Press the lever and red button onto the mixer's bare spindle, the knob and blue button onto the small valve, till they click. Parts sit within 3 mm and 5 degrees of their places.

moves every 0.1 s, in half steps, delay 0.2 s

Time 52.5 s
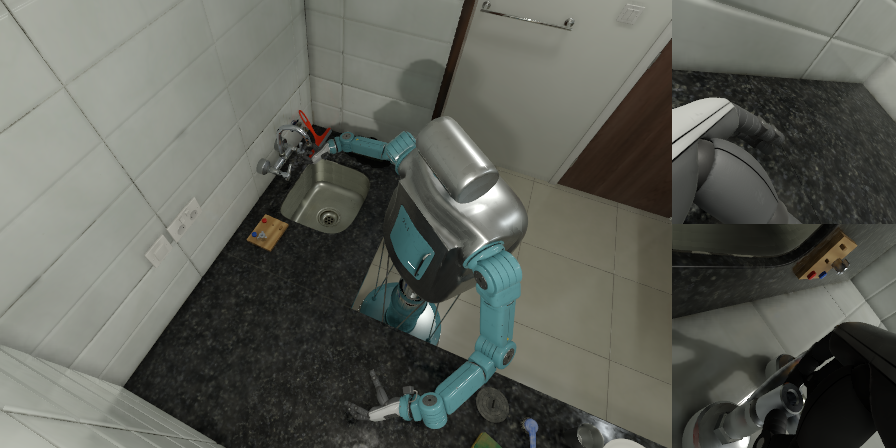C557 R462803545408498538463530412010t519530606i518564608m506546562e571775511 L520803296442539572565469569096t515512623i521394624m504394625e622785321

R490500503
R499500498
R505500497
R504500495
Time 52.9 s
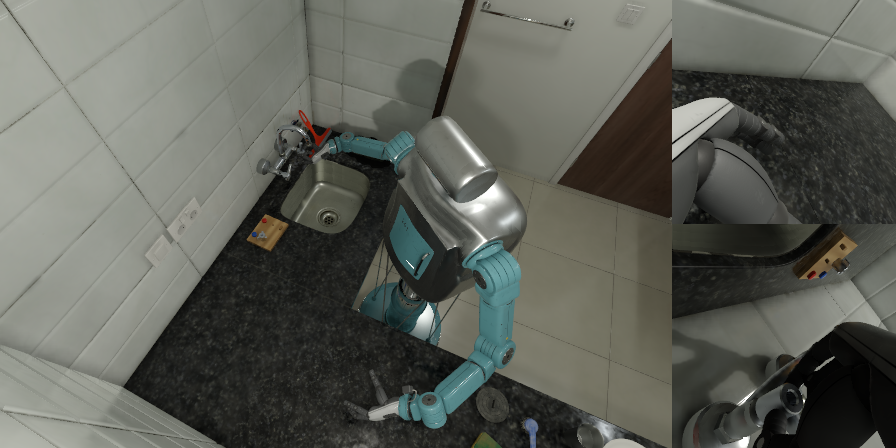C557 R462803545408497539462530412010t519530606i518564609m506546562e572775510 L520803296442539572565469569096t515512623i521394624m504394625e622785321

Rt501523486i505476483
Ri506476483
Rt502525485i506475482
Rt501519489i504480487
R502500499t500507497i501492497
Rt500499500i501500500
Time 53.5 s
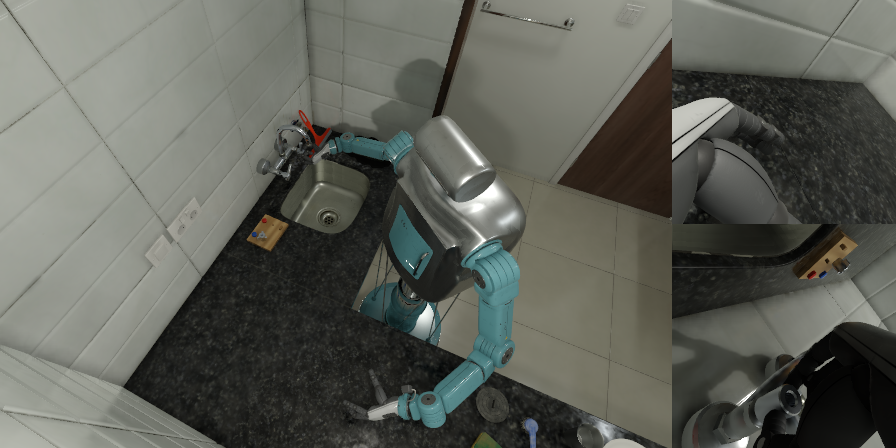C557 R462803545408497539462530412010t519530607i518563609m506546562e572775510 L519803296442539572565469569096t515512623i521394624m504394625e622785321

R500500500t500498500i500501500
Rt500498500i500502500
Rt500497500i500502500
Rt499494499i499507499m500499502
Rt498495500m500498506
R502500499t498498500i499504499m500498507
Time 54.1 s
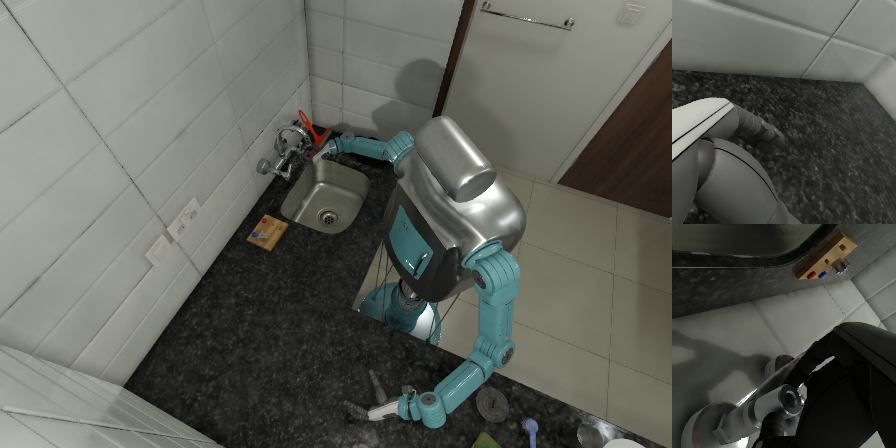C557 R462803545408497539462530412014t519527607i518566610m506546562e572775510 L519803296442539572565469569096t515512623i521394624m504394625e622785321

R510500494i500500499m500499507
R520500490m500500506
R526500489
R526500485496502500500m500500503
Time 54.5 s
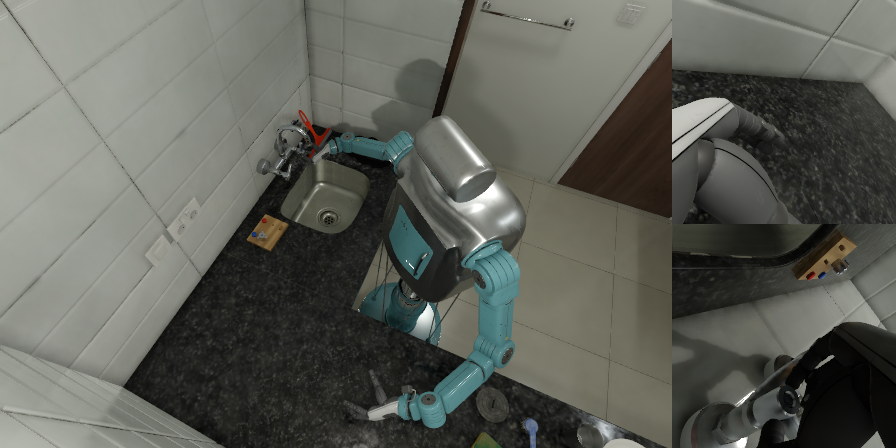C557 R463803544408497539462530412019t517523607i517571608m506543569e573775510 L519803296442539572565469569096t515512623i521394624m504394625e622785321

R526504469487510501500
R528506449475520501500
R527506428463526501500
R523506414457530502500
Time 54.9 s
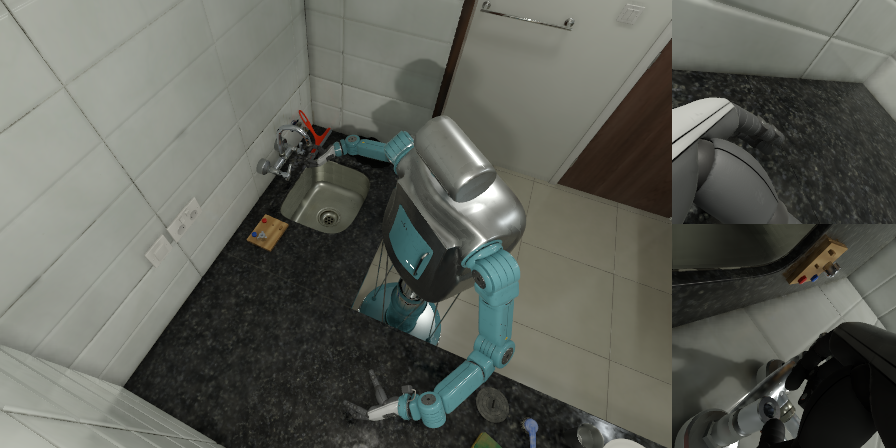C557 R468804541409499542460526412019t517523607i517570608m506543574e580776506 L519803296442539572565469569096t515512623i521394624m504394625e622785321

R510504408454532501500
R498502406453532503500
R481502409454530504500
R467502413454528504500
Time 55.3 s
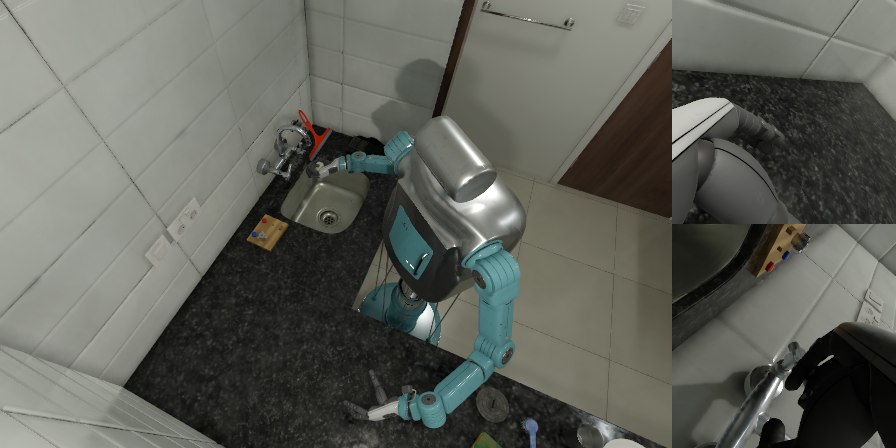C557 R474805524420514559441501419018t517523607i517570608m506543574e591777494 L519803296442539572565469569096t515512623i521394624m504394625e622785321

R451500417452526501500
R436500419451526499500
R423500425450522495500
R413500428449518488500e394528517
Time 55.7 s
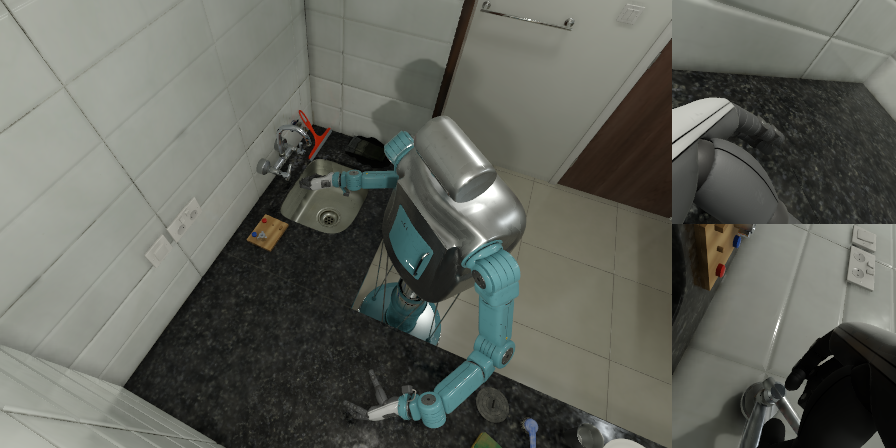C557 R468806505434535566425474439018t517523607i517570608m506543574e588782488 L519803296442539572565469569096t515512623i521394624m504394625e622785321

R413506435449514481500e381520522
R416514445451512476500
R420522455452508470500
R422528463455506467500
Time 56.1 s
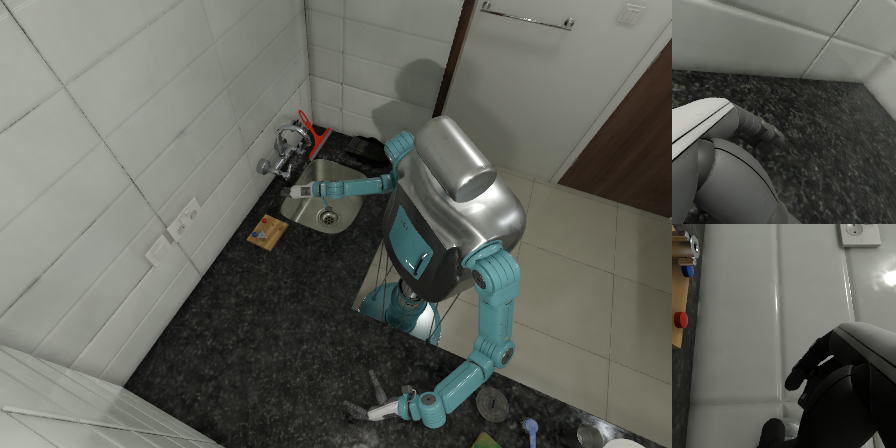C557 R451808489447563557415462463018t517523607i517570608m506543574e567788489 L519803296442539572565469569096t515512623i521394624m504394625e622785321

R425534472456506465500
R429536479458506464500
R439540483457504463500
R446542488458504464500
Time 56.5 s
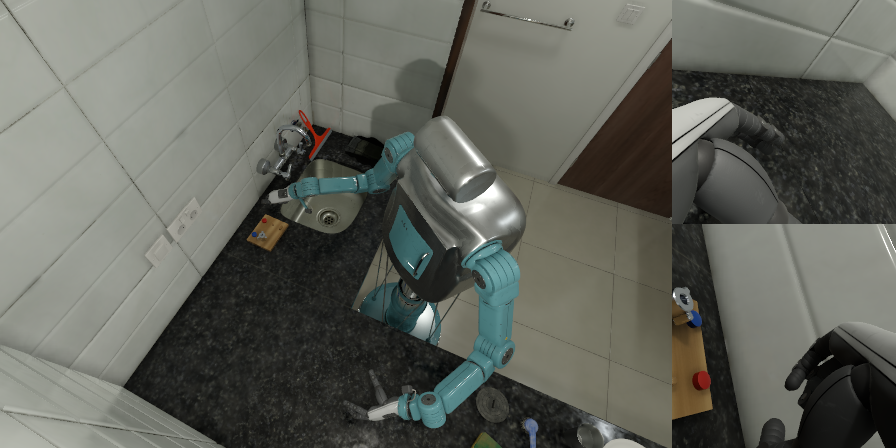C557 R435815480469589534406474480018t517523607i517570608m506543574e541788488 L519803296442539572565469569096t515512623i521394624m504394625e622785321

R460538491465504472500
R474532492473504479500
R490518494486502488500
R498506497
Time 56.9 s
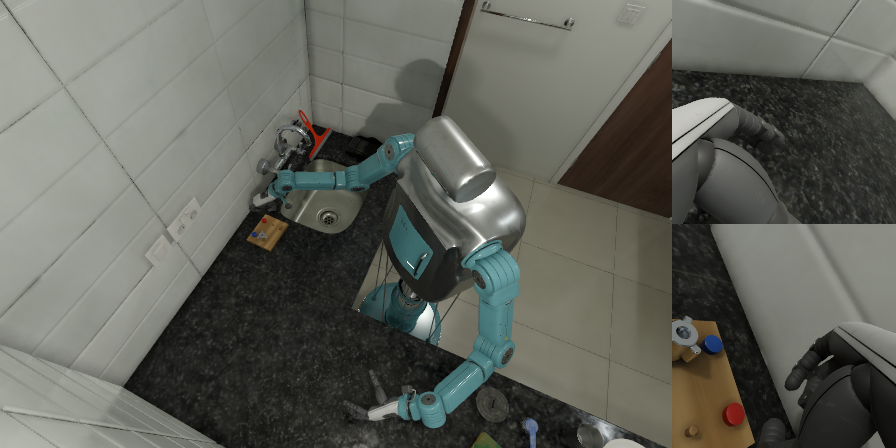C557 R424824476494600507401495488018t517523607i517570608m506543574e522782486 L519803296442539572565469569096t515512623i521394624m504394625e622785321

hold
hold
R497532499498500501500
R496560500
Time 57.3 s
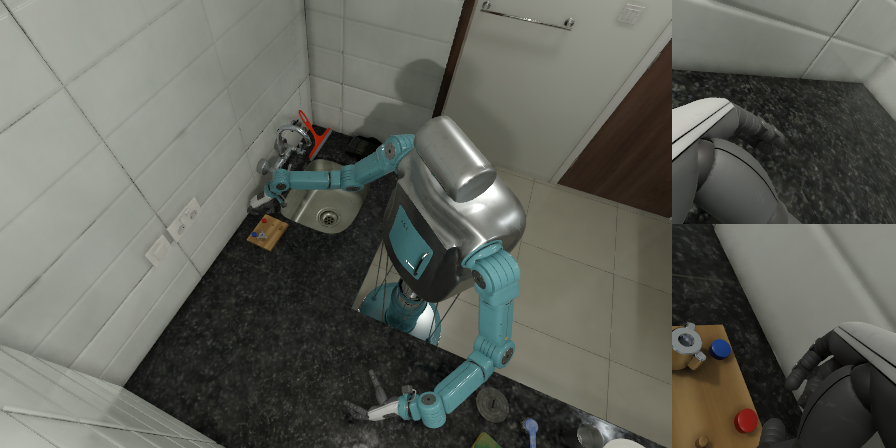C557 R423826475500600501401500489018t517523607i517570608m506543574e518780485 L519803296442539572565469569096t515512623i521394624m504394625e622785321

R497560499
R498544501
R501534502
R502524499
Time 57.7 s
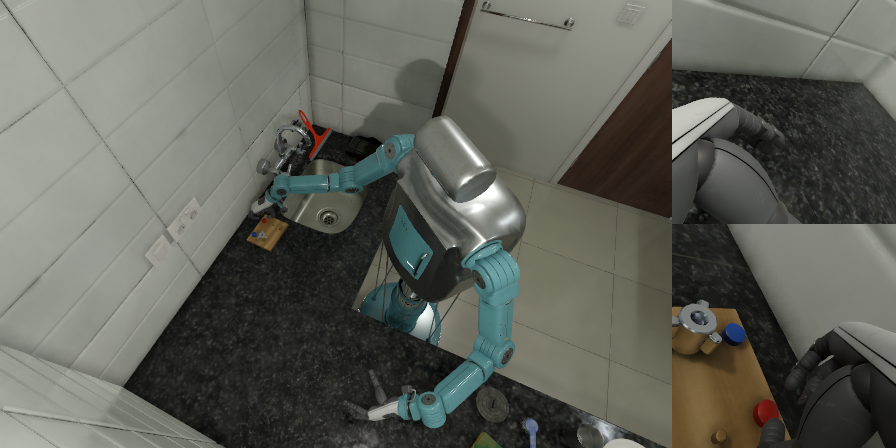C557 R422838474500600500401500489018t517523607i517570608m506543574e517780482 L519803296442539572565469569096t515512623i521394624m504394625e622785321

R502512499
hold
hold
hold
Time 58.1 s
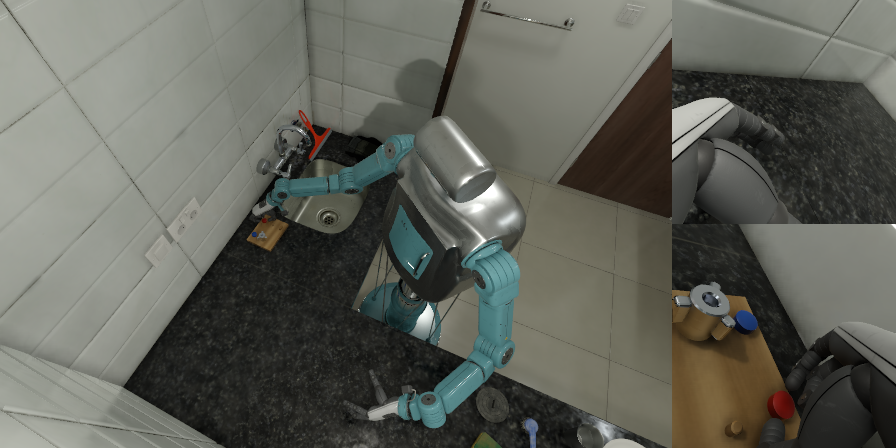C557 R423841474499600500401499489018t517524607i517570608m506543574e517780482 L519803296442539572565469569096t515512623i521394624m504394625e622785321

Rt500503500i500497500
Rt500505499i500495500
hold
Ri501495500
Ri501495500
Rt501501500i501495500
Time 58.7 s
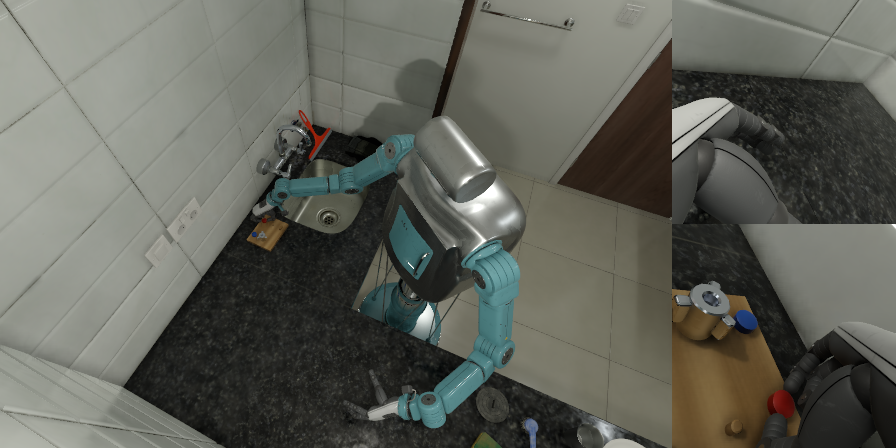C557 R423841475499600500401499489012t517528606i517566608m506543574e517780482 L519803296442539572565469569096t515512623i521394624m504394625e622785321

Rt501502500i500497500
Rt501508497i501491496m500500499
Rt501518491i503483489m500500497
Rt503526485i506477482
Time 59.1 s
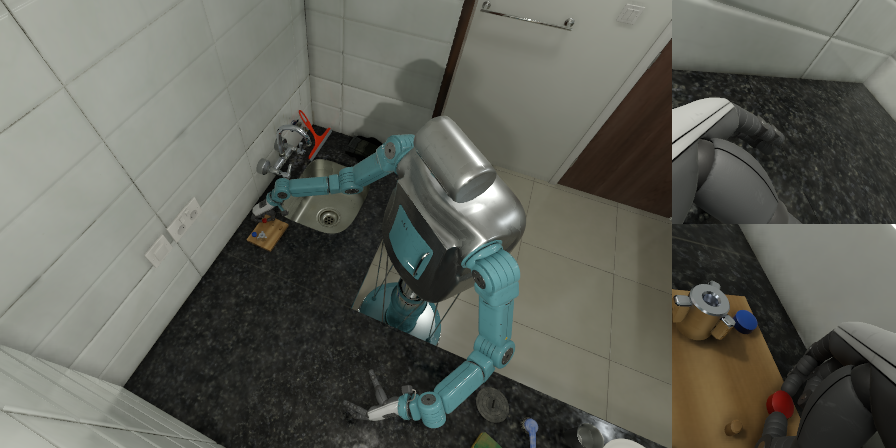C557 R423841475499600500401499489009t518529606i518562608m506543574e517780482 L519803296442539572565469569096t515512623i521394624m504394625e622785321

R500498500m500500497
R500488500t503527484i504474481m500500497
R500474500m500500497
R503460505503498505500t503527483m500500497
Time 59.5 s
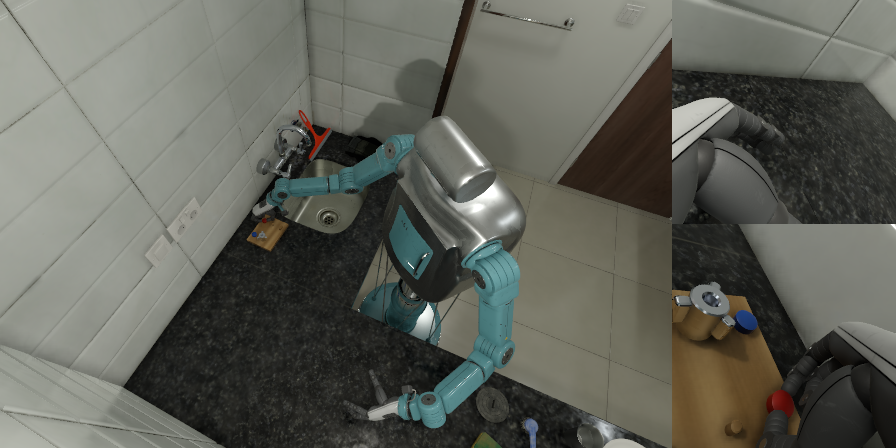C557 R423840474499600500401499489007t518530607i518562608m506543570e517780482 L519803296442539572565469569096t515512623i521394624m504394625e622785321

R512450512504496511500m500500497
R529432518508492521500
R547416521514488531500m500500497
R572414523521484536500
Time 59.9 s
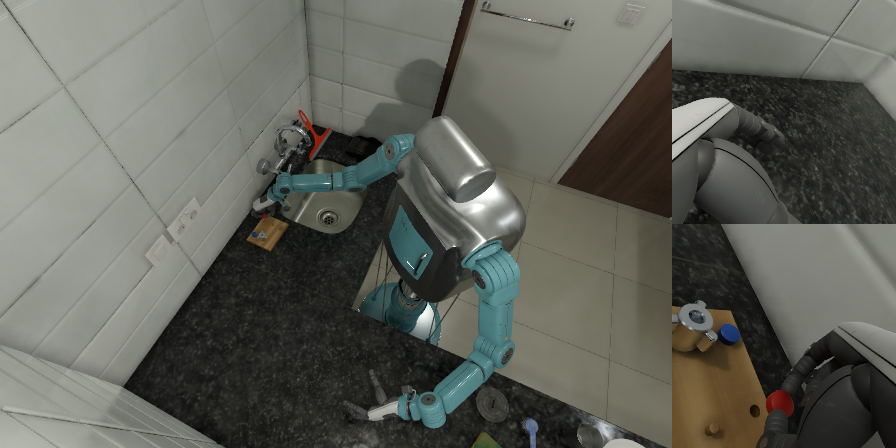C557 R424831476493600502401494487007t518531607i518562609m506543567e521781485 L519803296442539572565469569096t515512623i521394624m504394625e622785321

R589422524528482539500
R597438531533482541500i506473480m500501498e640504540
R601454540536482541500e647492532
R602470554541484541500
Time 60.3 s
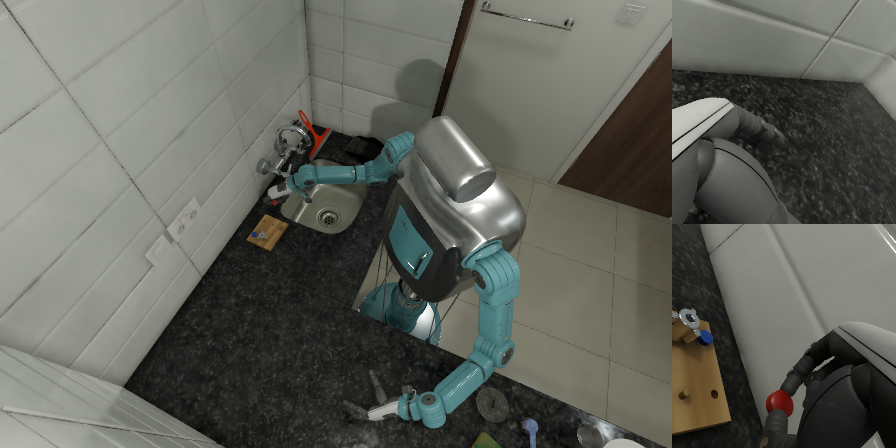C557 R439813482465592516409471472007t518531607i518562609m506543564e543785496 L519803296442539572565469569096t515512623i521394624m504394625e622785321

R599482565542486540500
R596490571540488537500
R593496575537490534500
R586500582536492532500
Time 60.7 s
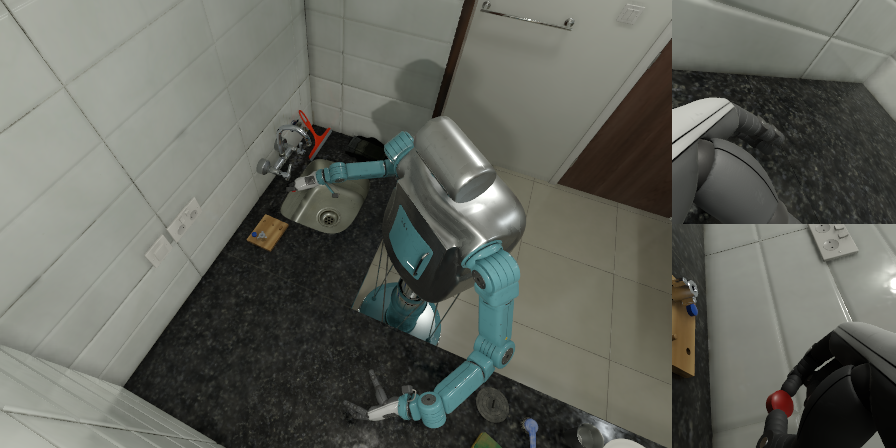C557 R459806495438570534424456452008t518531607i518562609m506544563e574781502 L519803296442539572565469569096t515512623i521394624m504394625e622785321

R575500588536492532500
R557500596540488532500
R540502602543486530500
R513502604545486529500
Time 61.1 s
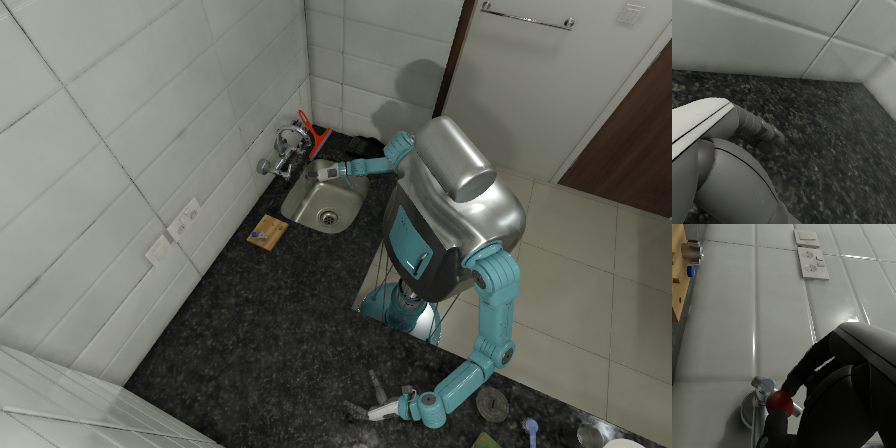C557 R475804513421543544439454435008t518531607i518562609m506544563e594771502 L519803296442539572565469569096t515512623i521394624m504394625e622785321

R490502601545486529500
R476500584539490523500
R474498562529496518500
R483498534515498510500
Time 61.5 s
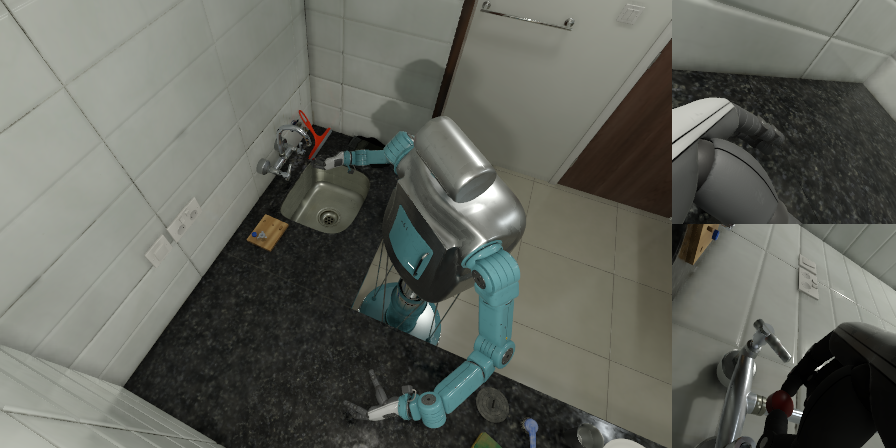C557 R475803536410507543458469415008t518531607i518562609m506544563e584772509 L519803296442539572565469569096t515512623i521394624m504394625e622785321

hold
hold
hold
hold
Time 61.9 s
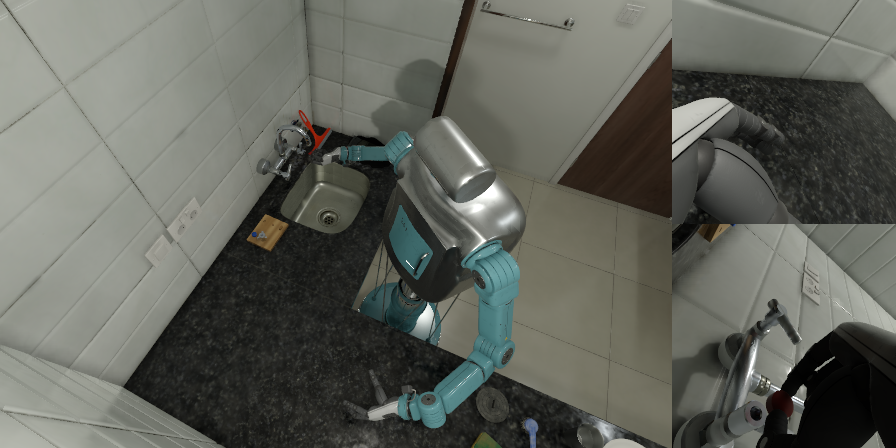C557 R473803541409500542460473412008t518531607i518562609m506544563e579773510 L519803296442539572565469569096t515512623i521394624m504394625e622785321

R485504506499504498500
R474504511498504497500
R471502510498502497500
R480502510
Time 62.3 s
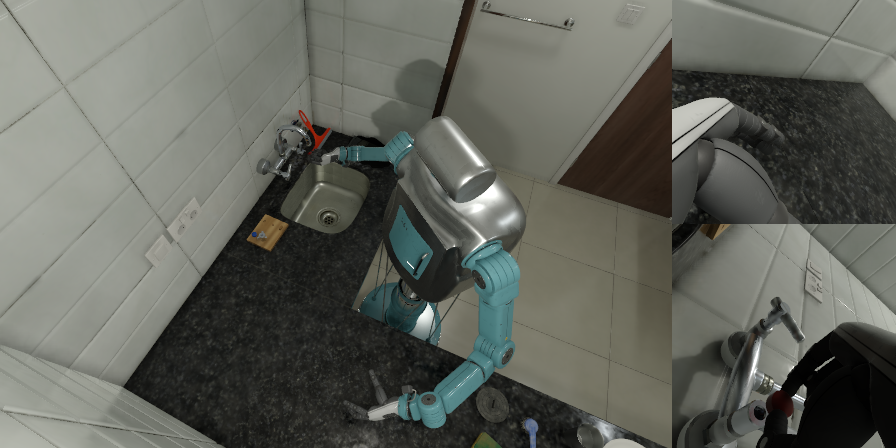C557 R471803542410500543458473413008t518531607i518562609m506544563e578773510 L519803296442539572565469569096t515512623i521394624m504394625e622785321

R486500508
R488500507
hold
hold
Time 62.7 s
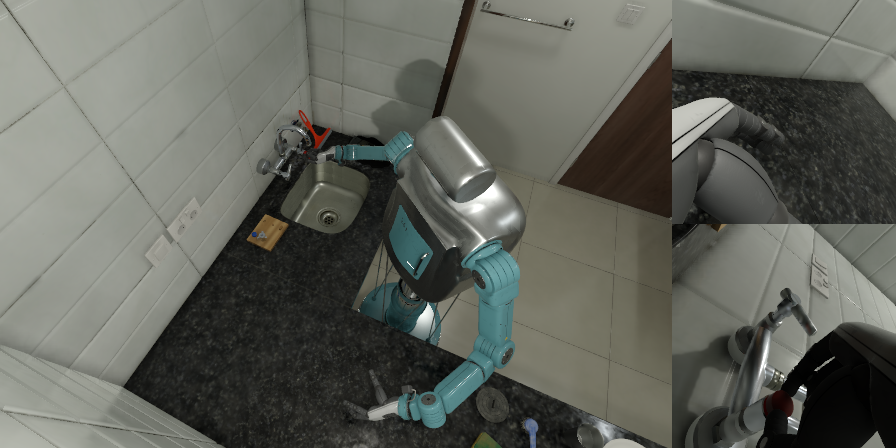C557 R467803543410502544458473414008t518531607i518562609m506544563e574773512 L519803296442539572565469569096t515512623i521394624m504394625e622785321

hold
R489500504
R482500508
R477500512
R473500514500502500500
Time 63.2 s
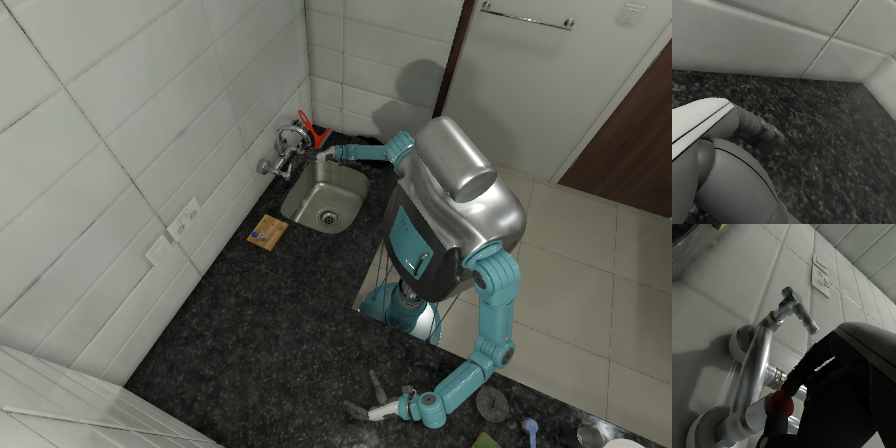C557 R466803544410502543458473413008t518531607i518562609m506544563e573773512 L520803296442539572565469569096t515512623i521394624m504394625e622785321

R473502514
R477502512
R485502509
R493502504
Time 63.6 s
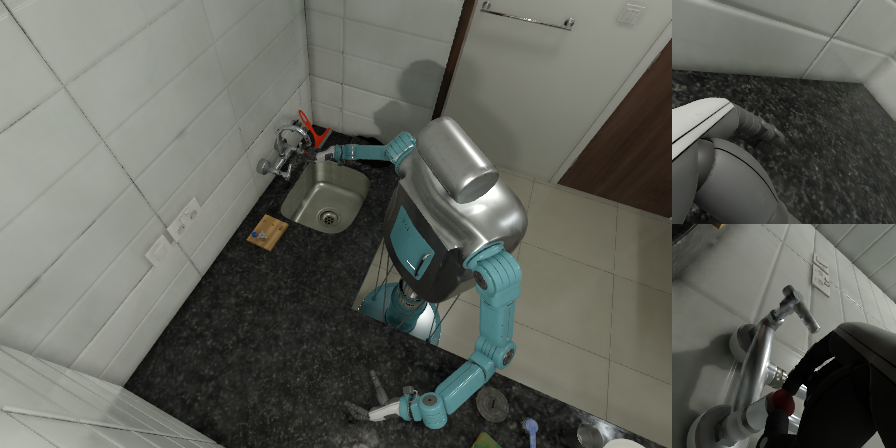C557 R466803544410502544457473414008t517531606i518563608m506544563e572773512 L520803296442539572565469569096t515512623i521394624m504394625e622785321

R500502500
R505502497
hold
R503502498
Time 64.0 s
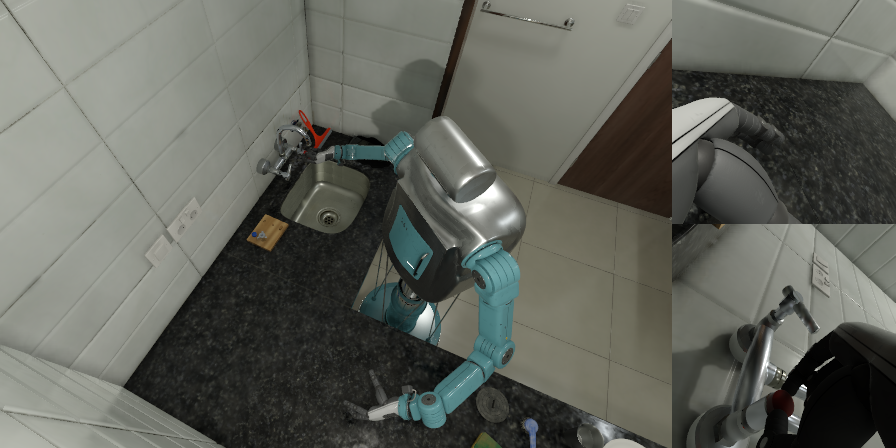C557 R466803544410502544457473414008t517531607i518562609m506544563e573773512 L519803296442539572565469569096t515512623i521394624m504394625e622785321

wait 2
R502502499t502515492i503485491
Rt500500499i500499500
Rt500499500i500501500
Rt500498500i500502500
R500500500t500497500i500502499
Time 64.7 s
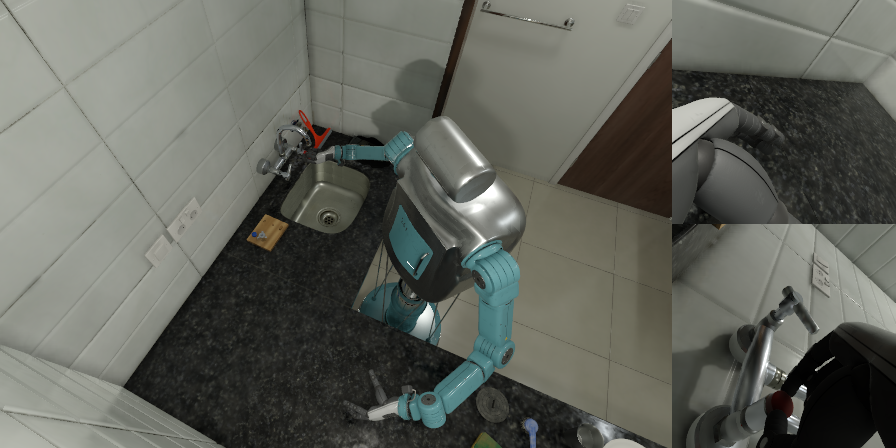C557 R467804543410502544457473414009t517530607i517563610m506544563e574773512 L519803296442539572565469569096t515512623i521394624m504394625e622785321

Rt500497500i500502499
Rt499492501i499508499m500499504
R502500499t499492500i499509499m500500506
R513500495m500500506
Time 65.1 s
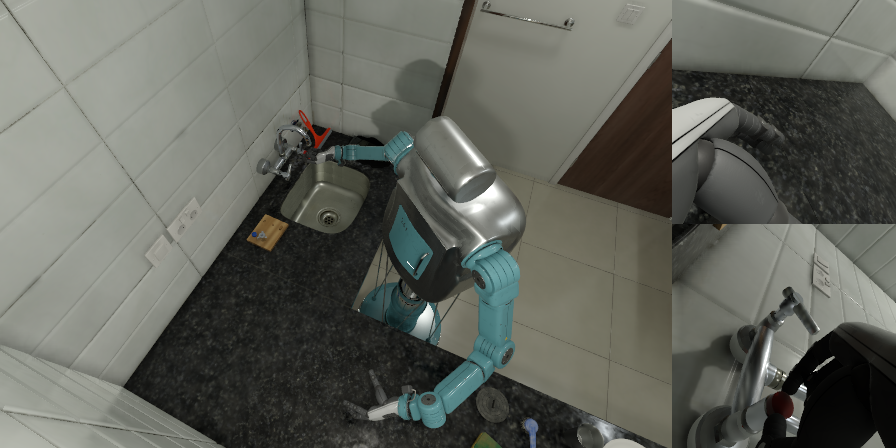C557 R467804543410502544457473414013t517527607i517565609m506544563e574773512 L519803296442539572565469569096t515512623i521394624m504394625e622785321

R522500487t500498499m500500506
R526500473497506499500t500500499m500500505
R526502454496514498500m500500504
R528502425491522493500
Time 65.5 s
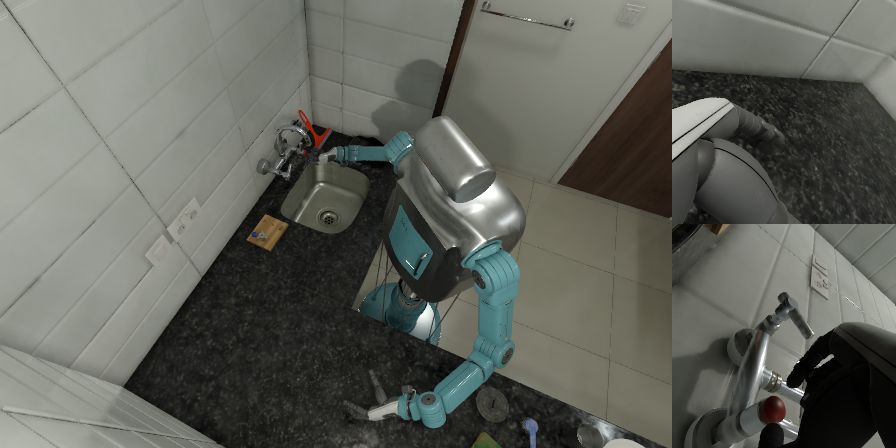C557 R470804542411502545456473414024t517520607i516574608m506544571e576773511 L519803296442539572565469569096t515512623i521394624m504394625e622785321

R522500401487528487500
R508496388484528481500m500500501
R490492390481526479500
R472492398477522474500
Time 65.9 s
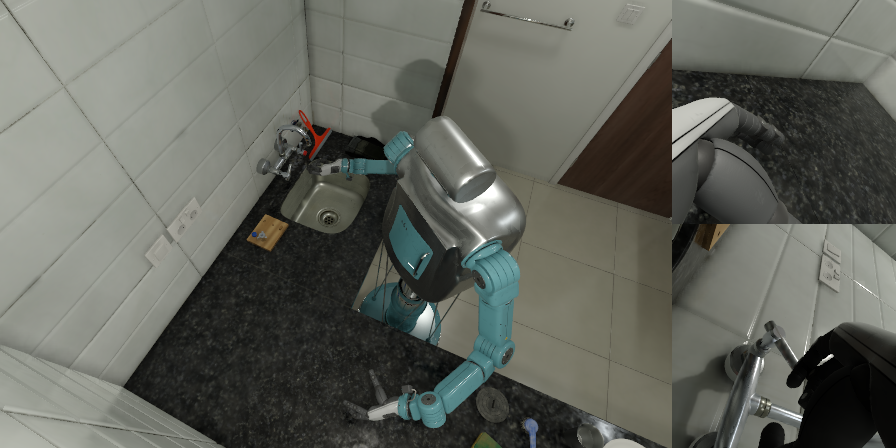C557 R475804525420513559440471425024t516520606i516574608m506544573e590777497 L519803296442539572565469569096t515512623i521394624m504394625e622785321

R459494403476516472500
R447498411474512471500
R436498415475508470500
R424496419476504468500e402530519
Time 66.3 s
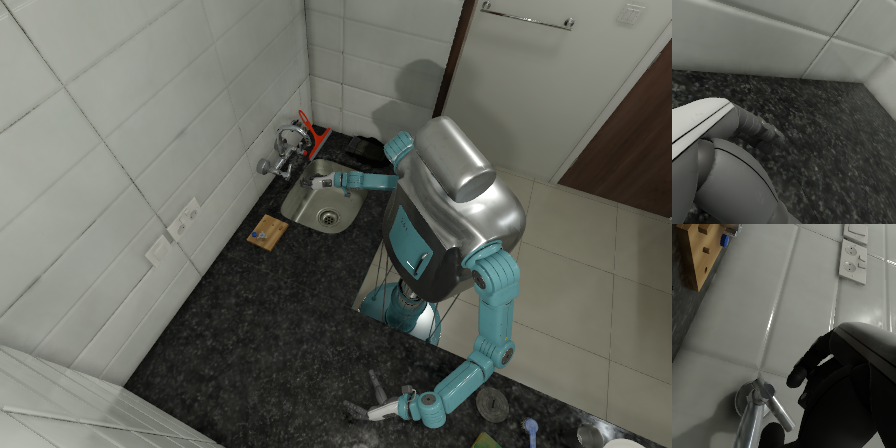C557 R469804503435537566424473440024t516520606i516574608m506544574e591783481 L519803296442539572565469569096t515512623i521394624m504394625e622785321

R417494423479498464500e378518556
R415496423479494461500e355508561
R413502419477488458500e344502535
R414510418475482454500e343490510
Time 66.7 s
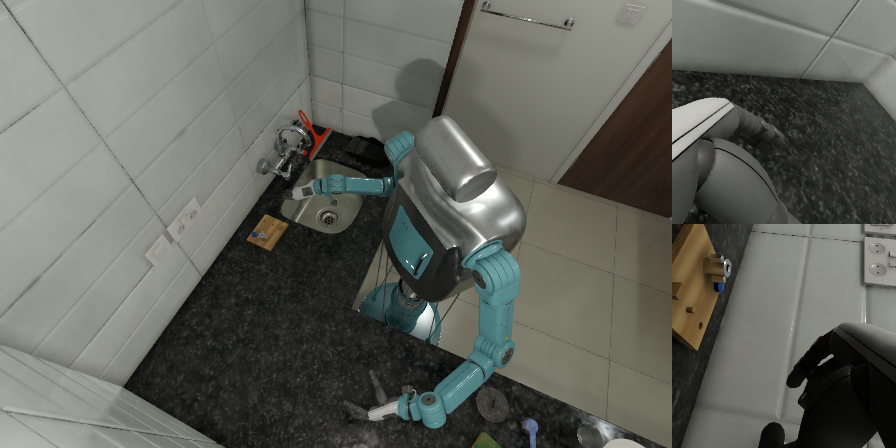C557 R454804485448561559418484445024t516520606i516574608m506544574e571789483 L519803296442539572565469569096t515512623i521394624m504394625e622785321

R419518418474476453500e349478497
R425526428474472453500e362466491
R430532441472468454500e377456485
R439536452470468457500e390452479
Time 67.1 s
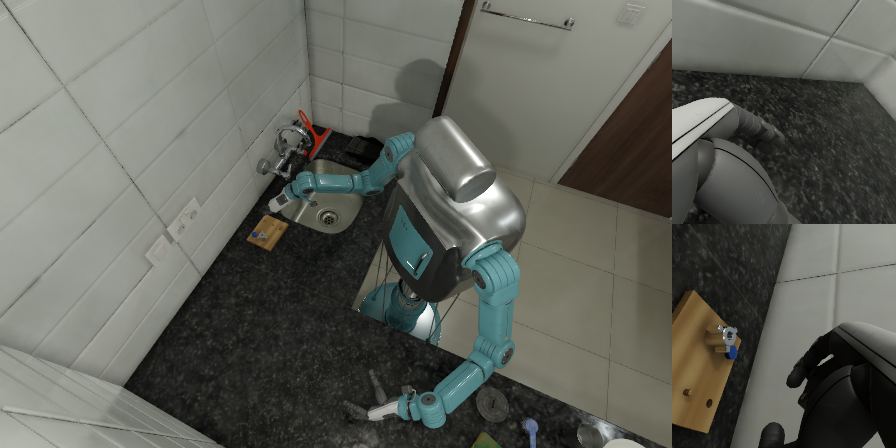C557 R436807467466585541424501435024t516520606i516574608m506544574e538788486 L519803296442539572565469569096t515512623i521394624m504394625e622785321

R447540462469470460500e403450474
R460544468469472467500
R470542473469476474500
R485536479475480482500
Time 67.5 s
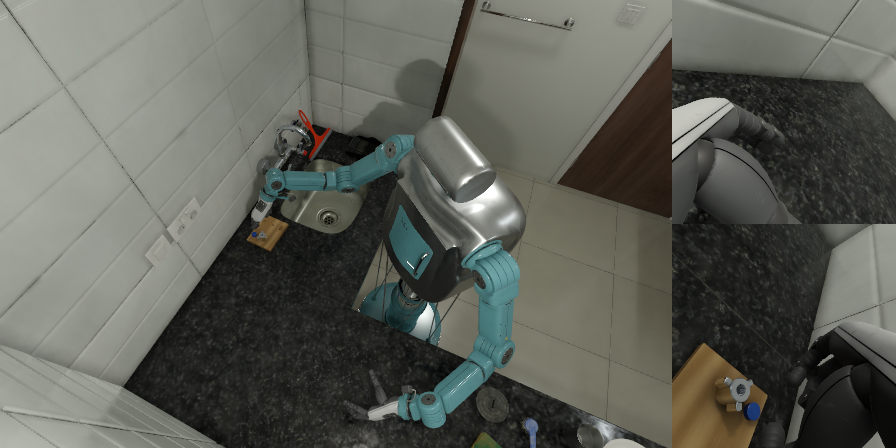C557 R425816456489598517442508419024t516520606i516574608m506544574e513778481 L519803296442539572565469569096t515512623i521394624m504394625e622785321

R494526485482486490500
hold
R501504497
hold
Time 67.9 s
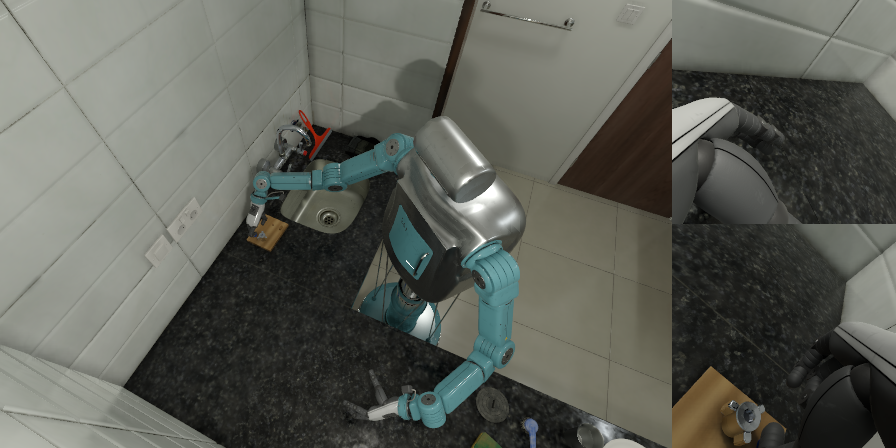C557 R422822451499600500454500411024t516520606i516574608m506544574e501768476 L519803296442539572565469569096t515512623i521394624m504394625e622785321

R500502500499500498500
hold
hold
R503526501503500501500
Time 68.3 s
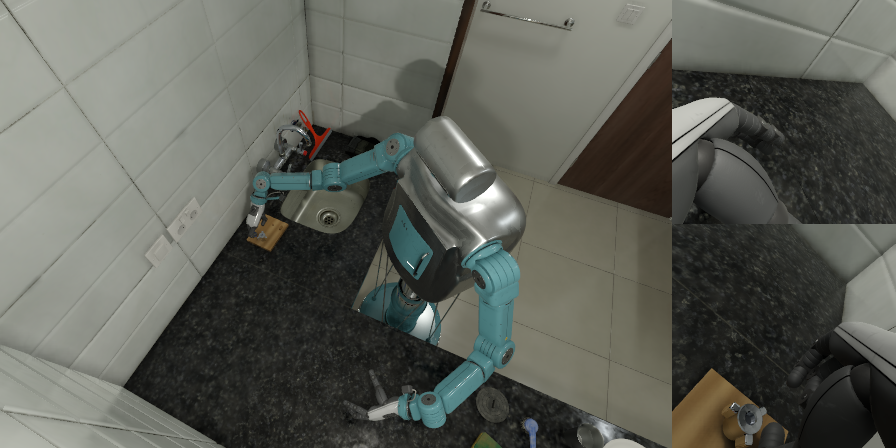C557 R422823451500600499454500411024t516520606i516574608m506544574e501768476 L519803296442539572565469569096t515512623i521394624m504394625e622785321

R504550500
R504556500
R500546500
R500538500
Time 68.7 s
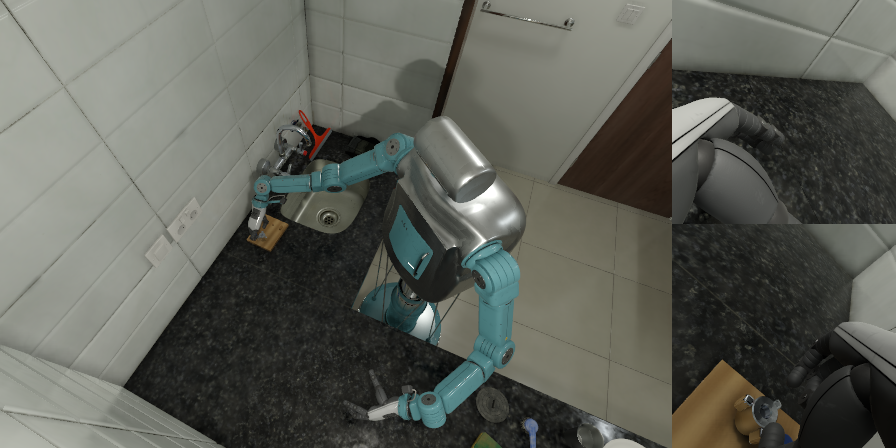C557 R423830451500600501454501411024t516520606i516574608m506544574e501768475 L519803296442539572565469569096t515512623i521394624m504394625e622785321

R500528500
R500514500
hold
R502502499
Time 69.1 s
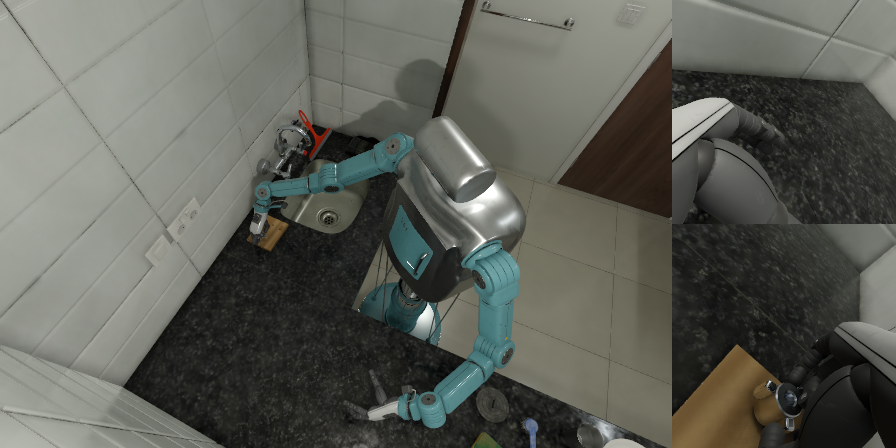C557 R423837451500600501454500411023t516520606i516574608m506544574e498766472 L519803296442539572565469569096t515512623i521394624m504394625e622785321

hold
R500502500
Rt500503500i500497500
R500502500t501505500i501495500
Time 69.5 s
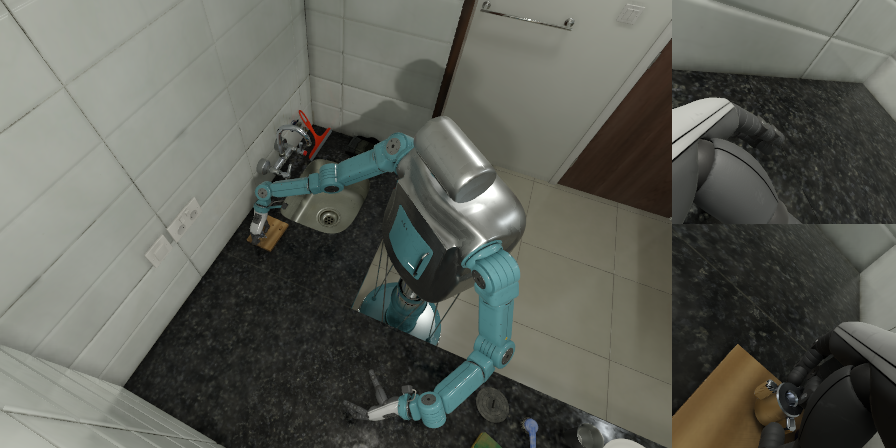C557 R423837451500600501454500411023t516520606i516574608m506544574e498766472 L519803296442539572565469569096t515512623i521394624m504394625e622785321

hold
R502502499t500503499i501496499
Rt501511496i502488495m500500498
Rt501519492i503481490m500500497
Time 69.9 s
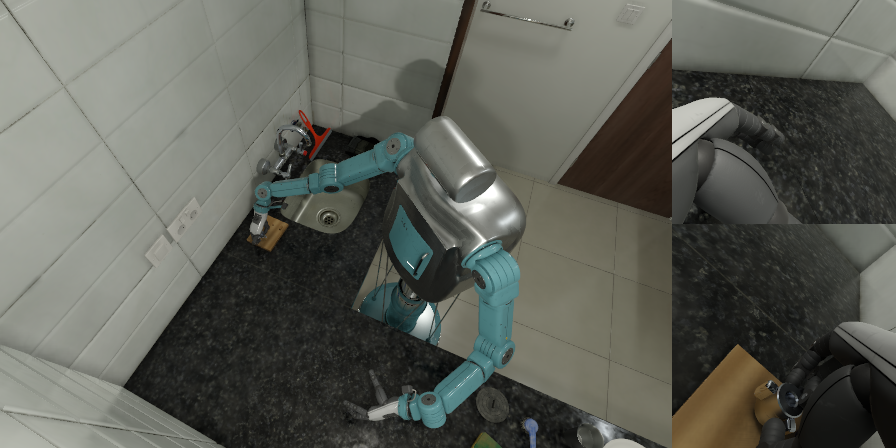C557 R423837451500600501454500411018t517524607i517570608m506544574e498765472 L519803296442539572565469569096t515512623i521394624m504394625e622785321

R500500500t502520491i504481489m500500497
R500488500t502520492i504482491m500500497
R500476500t501516493i500485493m500500497
R499470503503500501500t503511495i491490495m500500497
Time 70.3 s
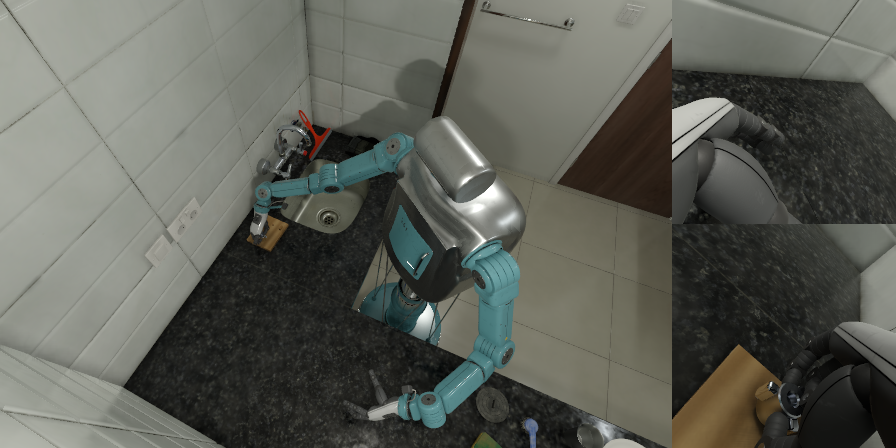C557 R423836451500600501454501411010t516529606i529564606m506544570e499766473 L519803296442539572565469569096t515512623i521394624m504394625e622785321

R500470507507500503500t505507496i490492496m500500497
R503464517513502506500t505510495i498488494m500500497
R509456527522502510500t503513493i501486493m500500497
R523452535530504515500t501515492i502484492m500500497
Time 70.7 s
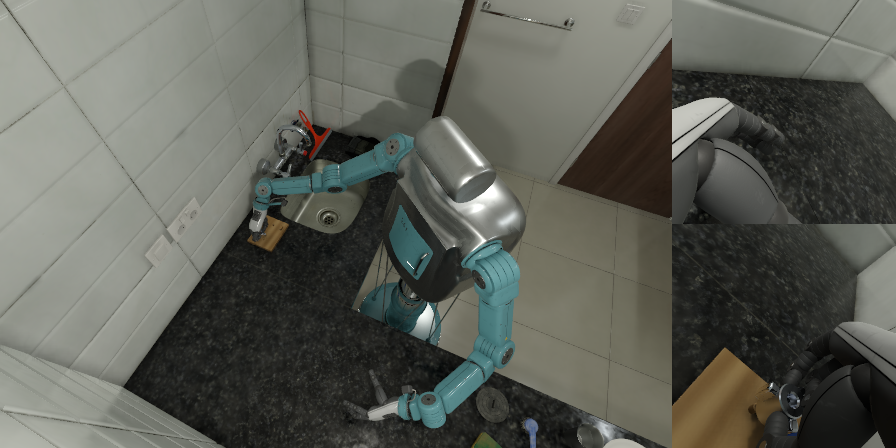C557 R423831452498600504454503411011t518529606i519566607m506544567e501769474 L519803296442539572565469569096t515512623i521394624m504394625e622785321

R535452540535506519500t501518491i503482490
R550454545538508524500t501520490i503480489m500501498
R561458552540508528500t501521489i503479488
R571464560540510532500t502524487i503477486e597530554
